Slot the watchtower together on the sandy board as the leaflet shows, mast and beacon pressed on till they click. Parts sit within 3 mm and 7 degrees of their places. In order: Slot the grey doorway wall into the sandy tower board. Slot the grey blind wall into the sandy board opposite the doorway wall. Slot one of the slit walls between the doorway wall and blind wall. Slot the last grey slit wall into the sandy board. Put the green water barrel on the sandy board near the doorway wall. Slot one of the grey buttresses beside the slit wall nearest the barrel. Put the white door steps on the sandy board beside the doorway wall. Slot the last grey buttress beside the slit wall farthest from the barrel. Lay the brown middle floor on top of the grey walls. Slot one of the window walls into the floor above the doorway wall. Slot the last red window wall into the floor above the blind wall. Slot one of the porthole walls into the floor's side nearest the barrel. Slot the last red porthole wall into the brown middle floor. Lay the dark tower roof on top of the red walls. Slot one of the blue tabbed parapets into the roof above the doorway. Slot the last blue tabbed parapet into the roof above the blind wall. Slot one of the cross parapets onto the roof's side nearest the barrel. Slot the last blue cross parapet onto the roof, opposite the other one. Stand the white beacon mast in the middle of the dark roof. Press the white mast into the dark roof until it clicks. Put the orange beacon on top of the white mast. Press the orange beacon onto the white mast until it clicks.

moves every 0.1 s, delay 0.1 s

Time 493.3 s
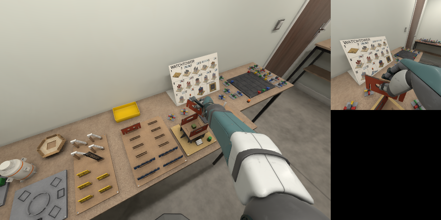C550 R541631369459581542570498572000t516541623i524553625m507553625e535553245 E591550

B442504448
B446503453
R500500500 B450503457
B454503460
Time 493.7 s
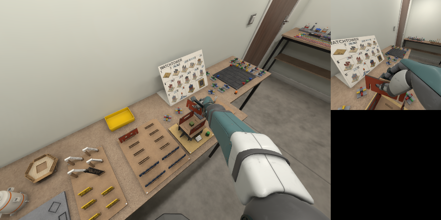C550 R541632369459581542570498572000t516541623i524553625m507553625e533553245 E591550

B458502464
B463502471
R500500500 B468501475
B472501479
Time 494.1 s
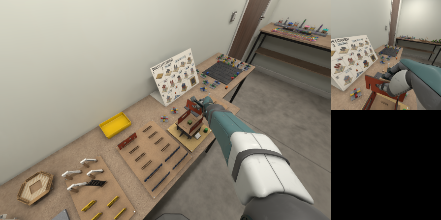C550 R540631369459581542570498572000t516541623i524553625m507553625e535553245 E591550

B477501483
R499500500 B482501488
B488501493
Rt507540474i494478488m497477485 B494501496
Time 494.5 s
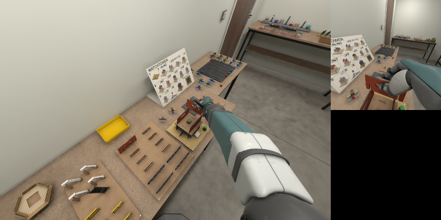C550 R540632369459581542570498572000t516541623i524553625m507553625e535553245 E591550

hold
hold
hold
hold
